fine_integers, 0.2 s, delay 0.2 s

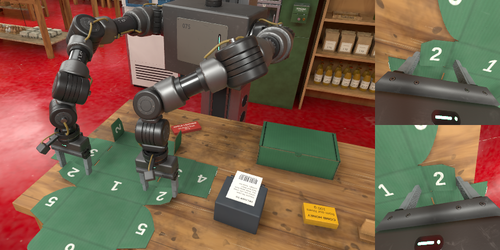R 658 -144 33, 1 -4 -100, 25 -97 4, 87. L 582 142 32, -1 5 -100, 26 -96 -5, 83. Base. Camera 1038 535 665, -69 -45 -56, -55 83 1
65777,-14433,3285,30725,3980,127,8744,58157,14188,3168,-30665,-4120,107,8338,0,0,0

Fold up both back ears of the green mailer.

64827,-11289,7394,33825,4541,-655,4499,58810,11068,7399,-33813,-4505,-592,4522,14,0,-2
